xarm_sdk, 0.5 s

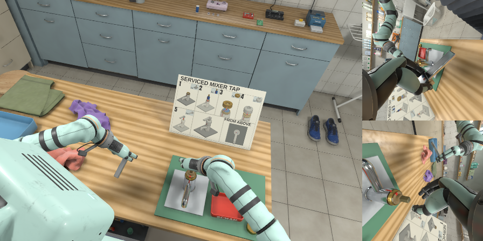R 469 -168 197, 58 0 -82, 0 100 0, 28, tips 13 19 105, 18 60 105, 3 60 105. L 432 70 212, 41 -10 -91, 24 97 0, 19, tips 13 -22 104, 18 -53 106, 4 -54 105. Base. Camera -51 -203 1001, 67 11 -74, 23 -97 6
right.set_servo_cartesian([469.1, -167.9, 196.9, -179.9, 35.3, -179.9])
right.set_gripper_position(294)
right.move_thumb(12.6, 19.2, 104.6)
right.move_index(17.7, 59.8, 105.4)
right.move_middle(3.2, 59.7, 105.4)
left.set_servo_cartesian([432.2, 69.6, 211.5, -180.0, 24.8, 166.0])
left.set_gripper_position(203)
left.move_thumb(12.9, -21.5, 104.3)
left.move_index(17.7, -53.1, 105.8)
left.move_middle(3.5, -53.6, 105.1)
base.move(0.0, 0.0, 0.0)

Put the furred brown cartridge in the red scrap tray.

right.set_servo_cartesian([469.8, -169.2, 171.3, -179.8, 35.8, -179.8])
right.set_gripper_position(245)
right.move_thumb(12.6, 23.1, 104.4)
right.move_index(17.7, 55.7, 105.4)
right.move_middle(3.2, 55.7, 105.4)
left.set_servo_cartesian([432.4, 69.5, 211.6, -179.9, 24.8, 166.0])
left.set_gripper_position(47)
left.move_thumb(18.0, -61.4, 83.4)
left.move_index(16.1, -25.0, 90.9)
left.move_middle(3.7, -39.4, 99.1)
base.move(0.1, 0.2, 0.0)
